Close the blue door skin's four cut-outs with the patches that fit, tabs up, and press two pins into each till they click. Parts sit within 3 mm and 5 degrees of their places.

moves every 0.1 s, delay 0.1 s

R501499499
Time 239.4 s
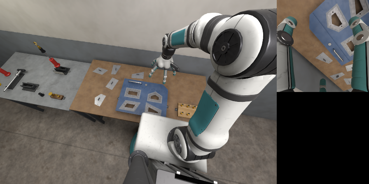C564 R545657362500600500403500524158t500410647i585472647m553573647r447573647l415472647e552532282

Ri502499499l498499499
Ri510497495l490497495
Ri519494489l481494489
Ri518494489l482494489
Ri516495489l484495489
Ri512496491l488496491
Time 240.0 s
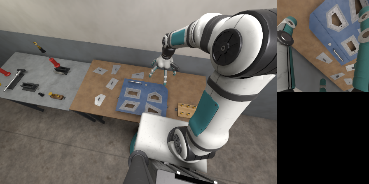C564 R545657362500600500403500524158t500410647i603466637m553573647r447573647l397466637e552532282

hold
hold
R499500498
R492504500t500504500m498497500r502497500
R484509502t500507500m496494500r504494500
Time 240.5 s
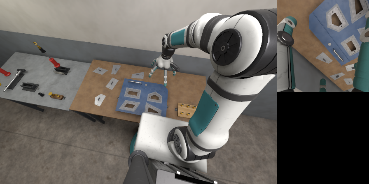C564 R544657362500600500403500524158t500410647i613463629m553573647r447573647l387463629e551532282

R473516504500501500500t500510500m494492500r506492500
R464521505t500510500m494492500r506492500
R457525506500502500500t500509500m494492500r506492500
R454527506501504501500t500507500m494492500r506492500
R453528506501504501500t500505500m494491500r506491500
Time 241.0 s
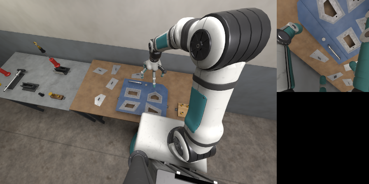C564 R526668366501600499403501526134t500425647i613463629m544560647r456560647l387463629e545537290

R454527507500504501500t500505500m494491500r506491500
R453527508500504501500t500506500m494491500r506491500
R453527507501504500500t500507500m493491500r507491500
R453527506501504500500t500508500m493491500r507491500
R453527506501504501500t500508500m493491500r507491500
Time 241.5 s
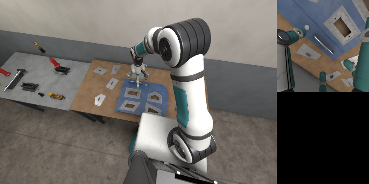C564 R501683370501600500406501533106t500434647i613463629m534547647r466547647l387463629e532548302

R454528507500504501500t500508500m493491500r507491500
R454528507500504501500t500508500m493491500r507491500
R453527507501504501500t500509500m493490500r507490500
R453526507501504501500t500510500m493490500r507490500
R452524507501504501500t500510500m493490500r507490500
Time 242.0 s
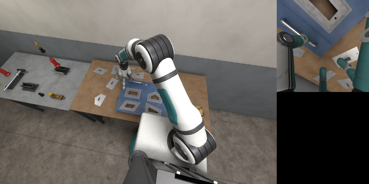C564 R475699375501600500409501541074t500448647i613463629m524534647r476534647l387463629e517565310

R451520508500504501500t500511500m493490500r507490500
R449514508500504501500t500511499m493490499r507490499
R449510508501503501500t500511499m496495499r504495499
R456514507501502500500t500511500m496495500r504495500
R466520505t500511500m497496500r503496500
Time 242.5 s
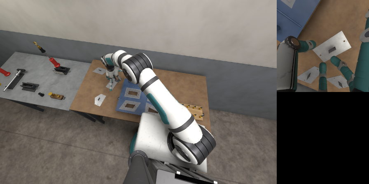C564 R449708380500600500412500547043t500465646i613463629m515521647r485521647l387463629e503587313

R482522502t500511500m498497500r502497500
R495518500t500504498m497495498r503495498
R501511499t500516492i498501502m490486492r510486492l503501502
R501505499t500502500i500500499m501500500r500501500l500500499
Rt500503500i499500500m498498499r502498499l501500500
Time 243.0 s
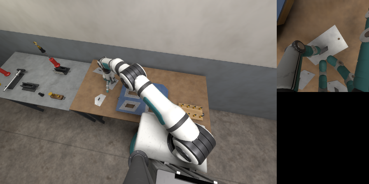C564 R442718382501600500412501547015t500482642i612464630m508511643r492511643l389464631e498603314

Rt500510495i496501503m495493495r505493495l503501503
Rt500497502i501500499m503505502r497504502l498500499
Rt500495504l498500499
hold
hold
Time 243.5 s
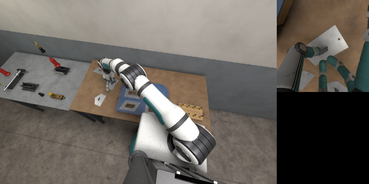C564 R442718382500600500412500547023t500480646i611464630m511516645r489515645l387464629e498603314

Rm501501501
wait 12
R501497498
hold
R501498498
hold
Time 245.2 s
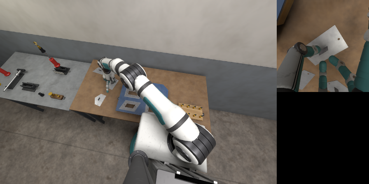C564 R442718381500600500412500547027t500478647i612464629m513518647r488517646l387464629e498602314

hold
R501503498t500502500m499499500r500500501
R500508498t500506500m497496500r502497501
R500511499r503496500
R500511499t500506500m497496500r504495500
R501509499t500506500m497495500r504495500
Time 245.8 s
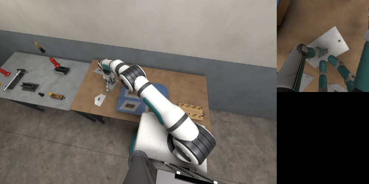C564 R441721381500600500412500547021t500483647i612464629m511515647r489516647l387464629e498606314

R501505498t500506500m497495500r503495500
Rt500506499m496495499r504495499
R501500499t500506499m496495499r504494499
R501499499t500505500m496495500
Rt500504500r505494502
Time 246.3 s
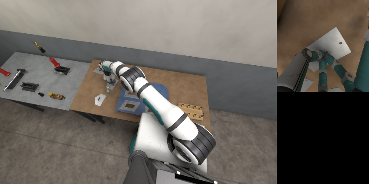C564 R441724381500600500412500547005t500492646i612464629m507509647r493509647l387464629e498608314

Rt500502499m498498498r503497498
Rt500507494i499500501m495494494r506493493l502500502
Rt500512491i497501503m492491492r508490489l506501505
Ri494502505m492491492r508490490l507502506
Rt500512493i494502505m492491493l508503507
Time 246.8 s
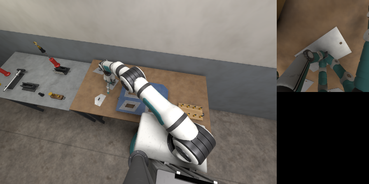C564 R442724381500600500412501547001t500494646i611464630m506507646r494507648l389464631e498608314

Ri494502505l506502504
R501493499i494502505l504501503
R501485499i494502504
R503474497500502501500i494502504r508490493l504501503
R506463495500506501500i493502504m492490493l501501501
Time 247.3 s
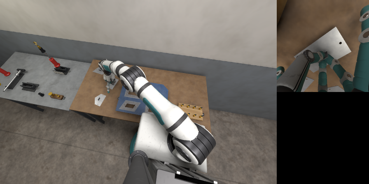C564 R442722381500600500412500547000t500494646i602467638m506507646r494507647l399467639e498606314

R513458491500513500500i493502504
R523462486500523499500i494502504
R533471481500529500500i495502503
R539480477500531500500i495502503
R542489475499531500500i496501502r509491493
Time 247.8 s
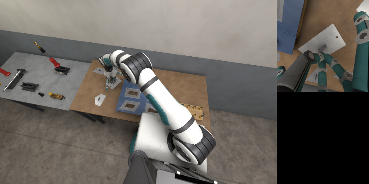C564 R450704376500600501430499572000t500497644i593470643m506505646r494505647l400468640e503581311

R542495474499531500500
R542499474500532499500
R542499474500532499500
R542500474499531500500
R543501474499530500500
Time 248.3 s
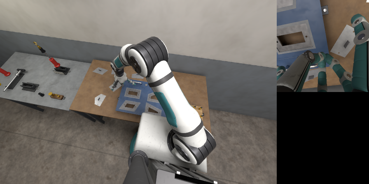C564 R472701363500600501482499598000t500497645i590471645m506506646r493506647l400468640e513563306

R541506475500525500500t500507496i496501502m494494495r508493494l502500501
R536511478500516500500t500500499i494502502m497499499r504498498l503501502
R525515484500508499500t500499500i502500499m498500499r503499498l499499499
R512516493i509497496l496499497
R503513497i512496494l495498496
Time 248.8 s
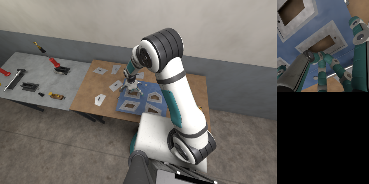C564 R491706351500600500520500598000t500495645i586472646m507506647r493506647l402468641e519557305

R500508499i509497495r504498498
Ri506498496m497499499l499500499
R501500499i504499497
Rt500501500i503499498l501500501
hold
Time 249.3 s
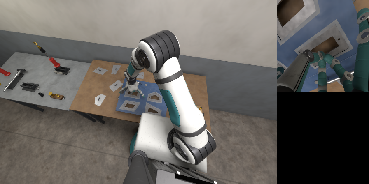C564 R492710351500600500520500598000t500495645i600468639m507507647r493507647l398467638e518559307

Rl501500500
R501494499t500500499i502499499m498500499r503499499l500500499
R501485498t500493501i506498496m501505500r500504500l494498496
R494479502500497501500t500486501i510497492m505510500r496510499l489497492
R482479510500493500500t500485501i509497492m506511500r494511499l490497492
R471484517500485500500
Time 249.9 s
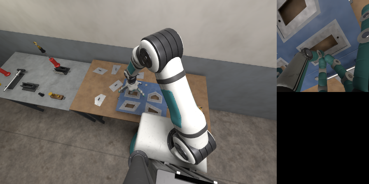C564 R491705351500600500518500598009t500488646i606465635m508511646r493510647l393465635e519556305

R464490521500476500500
R463495521500470500500l497499497
R463497521500469500500m501500500
R463498521500469500500m500499500
R462499521500469501500
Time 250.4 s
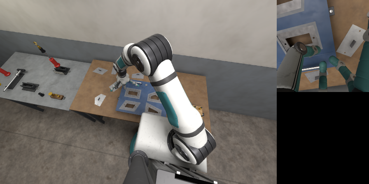C564 R473701362500600500475500597028t500478646i612463629m513518646r487518646l389464631e513563306

R464499521500471501500r500499500
R466499520501475501500
R472498516501483500500
R480498511501492500500
R488499506
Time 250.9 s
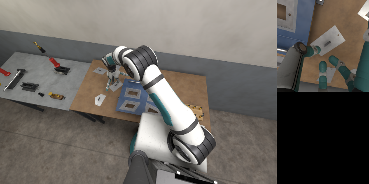C564 R454701374500600500433500575027t500478646i613463629m513518646r487518646l389464631e505576310

hold
hold
hold
R501498499l495498494
Rl504501503
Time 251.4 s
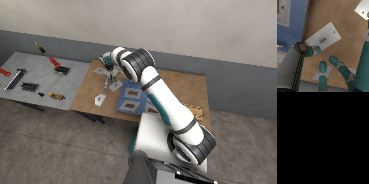C564 R451701375500600500432500573027t500478646i613463629m513518646r487517646l389464631e504579310

Rl515505512
Rl513504510
Rl523508514
Rl519506510
Rl512504506
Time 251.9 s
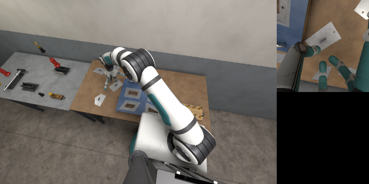C564 R451701376500600500432500573027t500478646i613463629m513518646r487517646l411471647e504579310

hold
hold
R501506499
R501514499
R501523499
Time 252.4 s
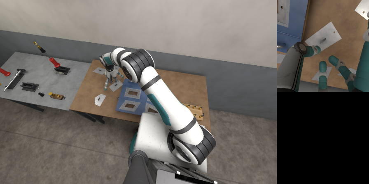C564 R451703376500600500432500573027t500478646i613463629m513518646r487517646l422474651e504579311

R500526499
R501523498
R501515498
R501507499
R501503499
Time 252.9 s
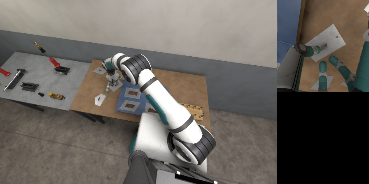C564 R451714375500600500432500573027t500478646i613463629m513518646r487517646l422475651e502587313

hold
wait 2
Rl490497495
Rl497499499
hold
hold
